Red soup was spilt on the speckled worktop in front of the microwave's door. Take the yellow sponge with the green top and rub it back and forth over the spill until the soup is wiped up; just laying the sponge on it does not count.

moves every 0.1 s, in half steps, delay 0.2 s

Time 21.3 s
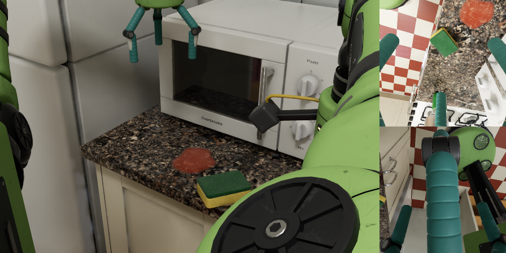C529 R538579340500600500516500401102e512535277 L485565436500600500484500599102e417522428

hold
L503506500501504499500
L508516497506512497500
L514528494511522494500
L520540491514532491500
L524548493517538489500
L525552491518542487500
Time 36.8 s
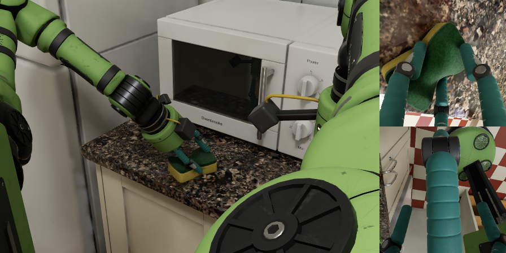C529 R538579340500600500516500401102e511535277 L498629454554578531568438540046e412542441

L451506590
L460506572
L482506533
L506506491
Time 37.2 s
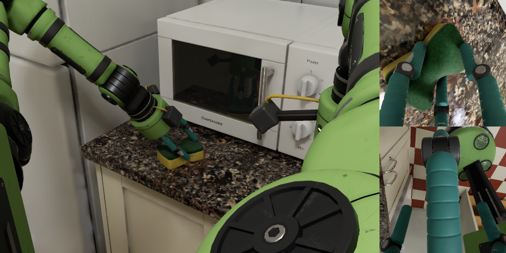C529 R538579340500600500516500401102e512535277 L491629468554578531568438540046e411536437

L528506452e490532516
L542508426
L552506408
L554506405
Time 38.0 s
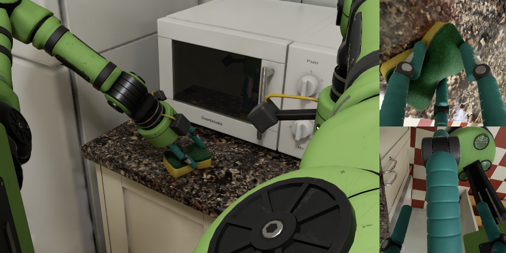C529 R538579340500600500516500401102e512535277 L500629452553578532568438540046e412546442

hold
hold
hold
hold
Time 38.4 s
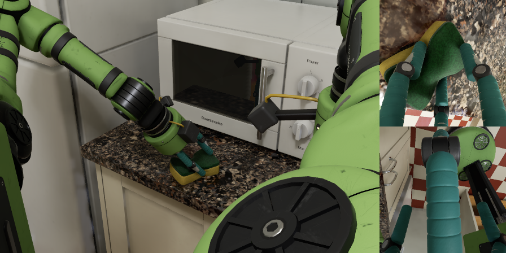C529 R538579340500600500516500401102e512535277 L502628448553578532568438539046e414548444

L493508513
L482506533
L468506558
L457506578
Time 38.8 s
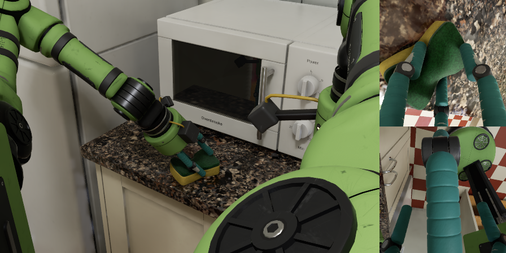C529 R538579340500600500516500401102e512535277 L502629449553578532568438539046e413546443

L450506594
L447506597
L451506590
L460506572
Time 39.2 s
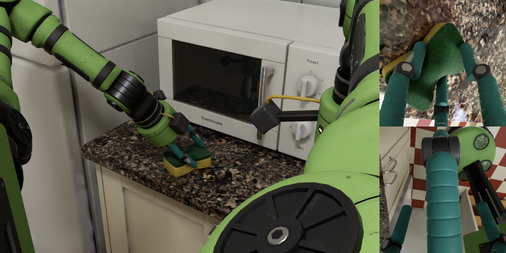C529 R538579340500600500516500401102e512535277 L495629460554578531568438540046e410539439

L482506533
L506506491
L526506453
L543506428
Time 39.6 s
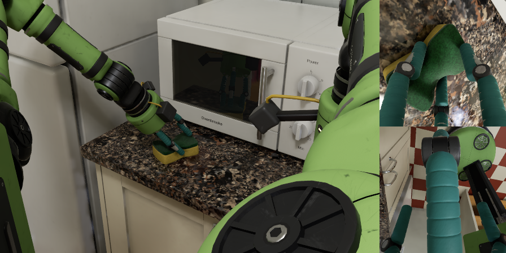C529 R538579340500600500516500401102e512535277 L490628469554578531568438540046e411536437

L553508409
L556506403
L552506410
L542506426
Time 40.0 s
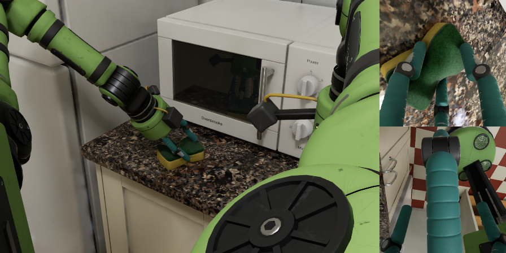C529 R538579340500600500516500401102e512535277 L496629459553578532568438540046e411542440

L527506470
L511506514
L500506559
L494506589
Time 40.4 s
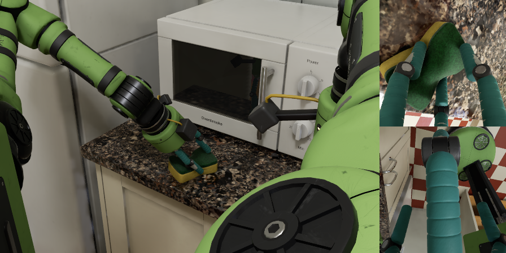C529 R538579340500600500516500401102e512535277 L501629450553578532568438540046e413546443

L488508609e504480493
L485508615
L484506608
L488506589
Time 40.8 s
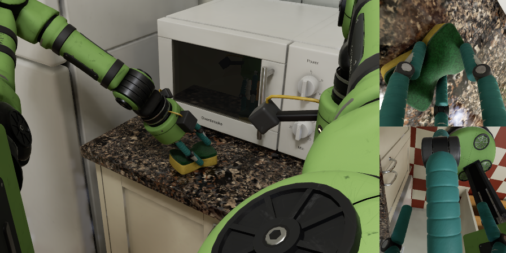C529 R538579340500600500516500401102e512535277 L501629462554579531568438540046e414542441

L502506544
L518506498
L535506456
L547506429
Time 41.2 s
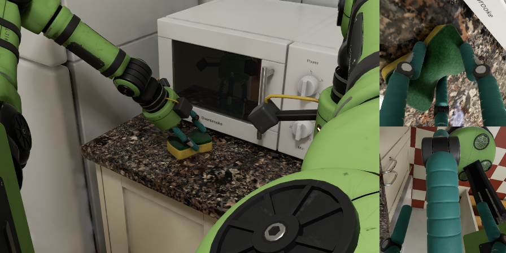C529 R538579340500600500516500401102e512535277 L499629474554579531568438540046e417540441

L554506410
L556508403
L552506410
L542506426
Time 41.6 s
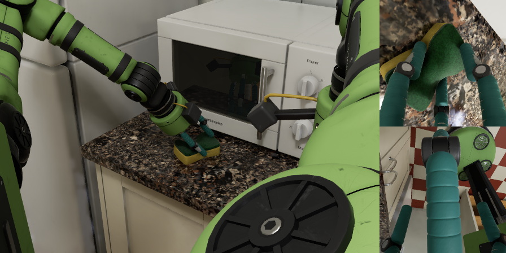C529 R538579340500600500516500401102e512535277 L505629464553579532568438540046e417546444

L518506467
L496508507
L474508547
L461506571
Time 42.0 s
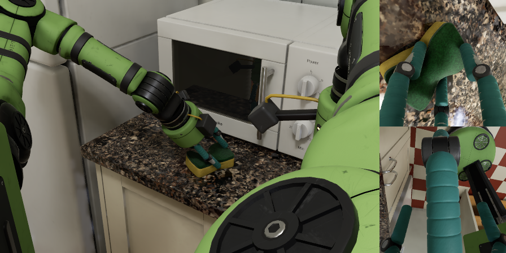C529 R538579340500600500516500401102e512535277 L511628455553578532568438539046e419551446

L451506590
L448506595
L451508590
L460506572
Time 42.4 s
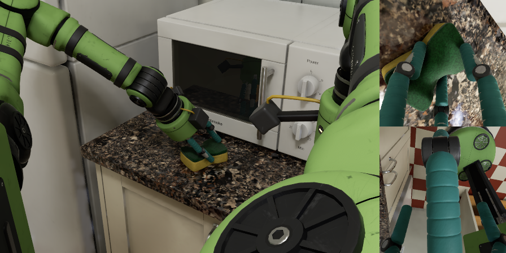C529 R538579340500600500516500401102e512535277 L505628465554578531568438540046e417544443

L482506533
L506506491
L526508453
L540508428
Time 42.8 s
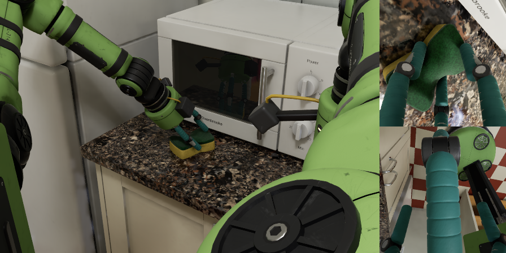C529 R538579340500600500516500401102e512535277 L500628474554578531568438540046e418540441

L552508410
L556508403
L553508409
L545506423
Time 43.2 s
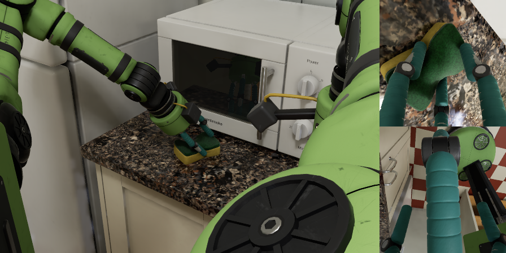C529 R538579340500600500516500401102e512535277 L506629463553578532568438539046e418546444

L529506447
hold
hold
L504508490
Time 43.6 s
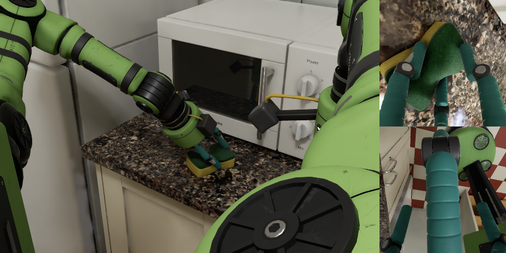C529 R538579340500600500516500401102e512535277 L511628454553578532568438539046e420553446

hold
hold
L493508513
L480508534
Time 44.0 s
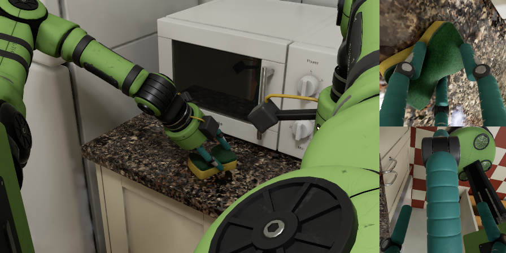C529 R538579340500600500516500401102e512535277 L512628453553578532568438539046e420553447

L467508560
L455506580
L448506592
L446506595
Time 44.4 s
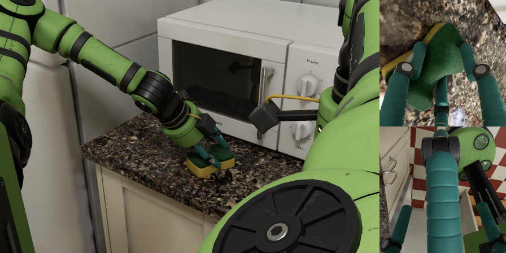C529 R538579340500600500516500401102e512535277 L508629460554578531568438540046e418547444

L450508588e498468484
L458506571
L475508528
L491508483
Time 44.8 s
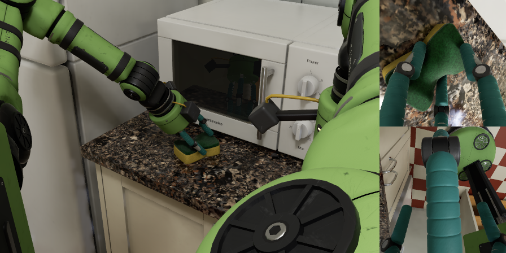C529 R538579340500600500516500401102e512535277 L501628472554578531567438540046e417541441

L504508439
L511508409
L513508390
L517506382
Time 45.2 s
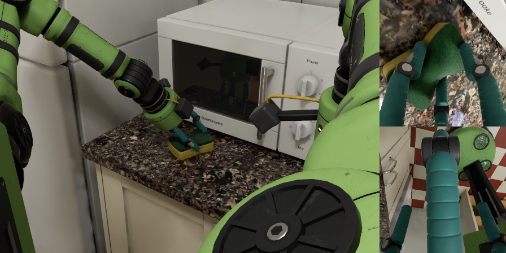C529 R538579340500600500516500401102e512535277 L499629470553578532568438540045e414542441

L519506392
L513506412
L500506458
L484506502
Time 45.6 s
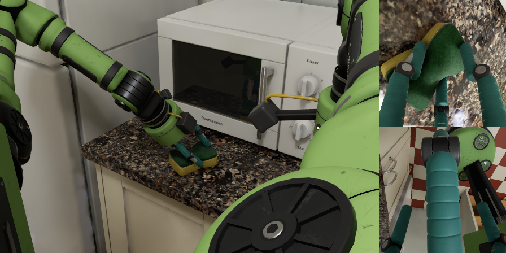C529 R538579340500600500516500401102e512535277 L502629453553578532568438539046e413547443

L469506543
L457506570499500501500
L448506587
L447506594
